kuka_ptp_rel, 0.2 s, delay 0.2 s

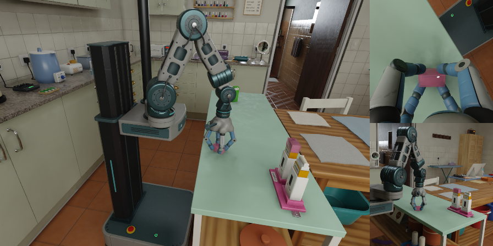R joints 68 -89 17 139 0 25 -80, 366 -62 25, 0 0 -100, -18 98 0, 40, tips 0 -29 156, 29 0 156, 0 30 156, -30 0 157. Torso joints 579. Base. Camera 363 -879 534, -17 88 -44, 98 21 3

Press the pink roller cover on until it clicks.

PTP_REL {A1 0.06, A2 0.66, A3 -3.61, A4 -0.50, A5 -0.01, A6 4.10, A7 0.29}
GRIP(24.9)
SET_index({index_x 0.5, index_y 0.0, index_z 1.0})
